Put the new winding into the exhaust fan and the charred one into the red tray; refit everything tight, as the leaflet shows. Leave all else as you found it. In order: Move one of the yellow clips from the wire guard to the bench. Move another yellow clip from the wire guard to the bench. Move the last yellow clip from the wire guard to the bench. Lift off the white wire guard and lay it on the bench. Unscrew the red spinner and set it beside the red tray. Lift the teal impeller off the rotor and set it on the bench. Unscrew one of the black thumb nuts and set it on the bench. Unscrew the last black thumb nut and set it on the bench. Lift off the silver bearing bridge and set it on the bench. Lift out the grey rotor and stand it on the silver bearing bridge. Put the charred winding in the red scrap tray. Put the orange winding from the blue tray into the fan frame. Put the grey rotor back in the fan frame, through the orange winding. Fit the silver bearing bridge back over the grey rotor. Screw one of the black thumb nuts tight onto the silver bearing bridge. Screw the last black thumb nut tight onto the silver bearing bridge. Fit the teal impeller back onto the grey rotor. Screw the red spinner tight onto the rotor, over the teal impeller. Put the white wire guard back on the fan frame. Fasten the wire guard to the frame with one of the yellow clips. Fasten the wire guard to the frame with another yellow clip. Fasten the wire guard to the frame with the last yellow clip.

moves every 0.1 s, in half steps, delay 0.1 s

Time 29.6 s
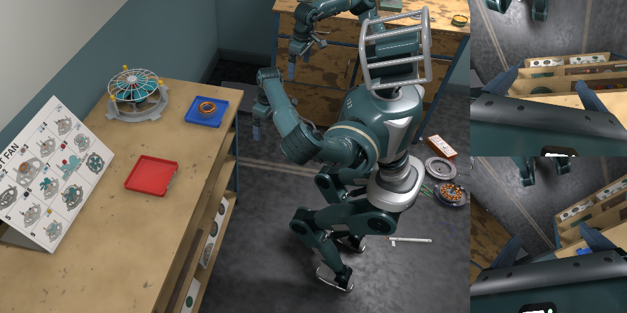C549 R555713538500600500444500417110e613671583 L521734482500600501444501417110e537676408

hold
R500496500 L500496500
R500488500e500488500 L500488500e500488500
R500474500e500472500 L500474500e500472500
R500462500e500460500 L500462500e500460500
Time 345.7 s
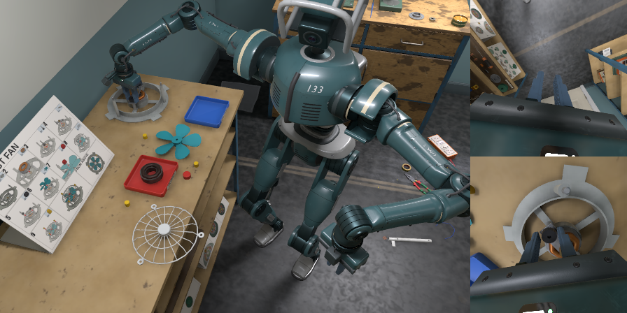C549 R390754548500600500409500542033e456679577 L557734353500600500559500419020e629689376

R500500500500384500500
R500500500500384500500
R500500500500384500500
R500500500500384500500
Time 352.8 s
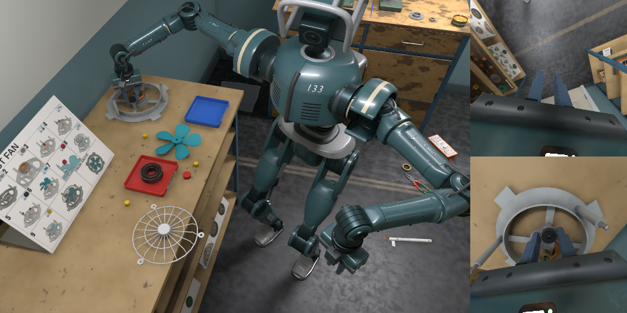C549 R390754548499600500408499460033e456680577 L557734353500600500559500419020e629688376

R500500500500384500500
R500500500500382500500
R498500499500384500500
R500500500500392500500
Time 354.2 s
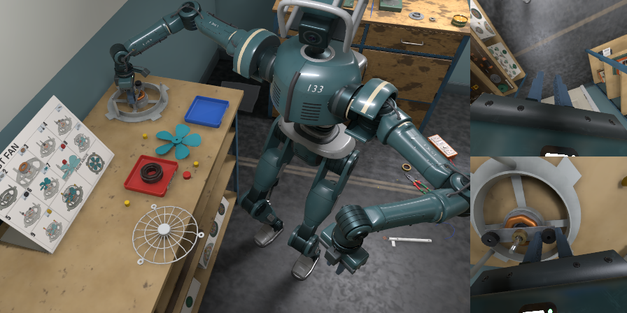C549 R390755548500600499509499400025e456679577 L557734353500600500559500419020e629688376

R500500500500594500500
R500500500500616500500
R500500500500616500500
R500500500500616500500
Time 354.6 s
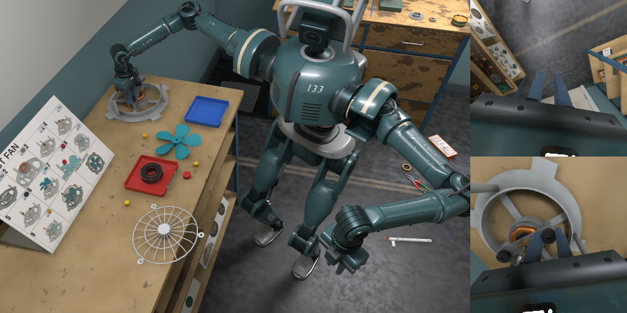C549 R390755548500600499458499409025e456679577 L557734353500600500559500419020e629688376

R499500502500616500500
R501500503500616500500e501508503
R501500503500616500500
R502500501500616500500
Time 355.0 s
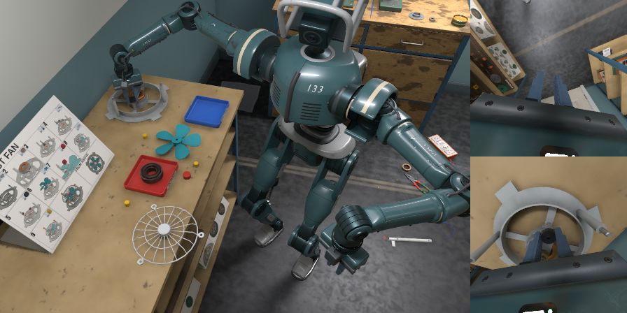C549 R389755548500600500405500470025e456679577 L557734353500600500559500419020e629688376

R502500501500616500500
R502500501500616500500
R503500502500618500500
R503500502500618500500
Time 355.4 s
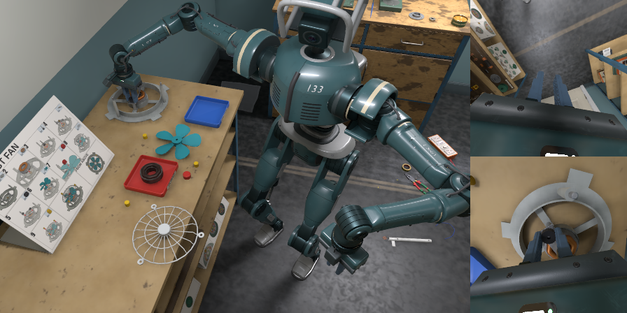C549 R389755548500600500414500550025e456680577 L557734353500600500559500419020e629688376

R503500502500616500500
R503500502500616500500
R503500502500616500500
R504500500500616500500
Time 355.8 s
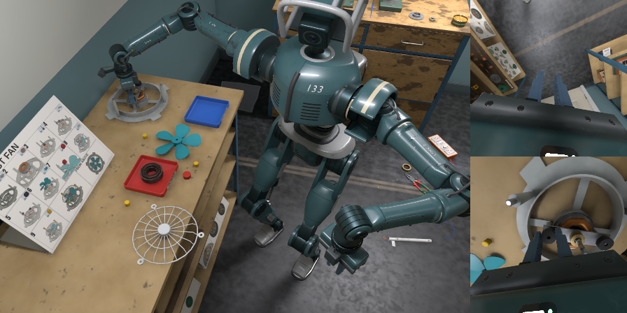C549 R389755548500600500480500598025e456679577 L557734353500600500559500419020e629688376

R504500500500616500500
R504500500500616500500
R504500500500616500500
R503500499500616500500
